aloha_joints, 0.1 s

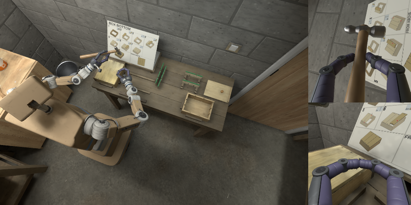R joints 41 37 -74 82 14 10 144, 555 -112 110, 70 71 -6, 71 -70 0, 0, tips 0 -7 129, 0 5 130. L joints 42 11 -71 86 35 -11 39, 570 -21 267, 82 -50 26, 17 -23 -96, 15, tips 0 18 146, 0 -14 146. Torso joints 512. Base. Camera -16 -629 1385, 29 12 -95, 35 -94 -1
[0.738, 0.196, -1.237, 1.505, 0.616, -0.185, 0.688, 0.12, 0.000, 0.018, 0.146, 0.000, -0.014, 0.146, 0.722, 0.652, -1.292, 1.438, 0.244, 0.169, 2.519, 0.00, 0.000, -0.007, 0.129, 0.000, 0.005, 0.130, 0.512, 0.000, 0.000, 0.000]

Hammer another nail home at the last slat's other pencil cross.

[0.737, 0.194, -1.236, 1.502, 0.619, -0.178, 0.690, 0.01, 0.000, -0.010, 0.132, 0.000, 0.022, 0.123, 0.823, 0.491, -1.286, 1.131, 0.151, 0.372, 2.546, 0.00, 0.000, -0.004, 0.128, 0.000, 0.000, 0.127, 0.512, 0.000, 0.000, -0.001]
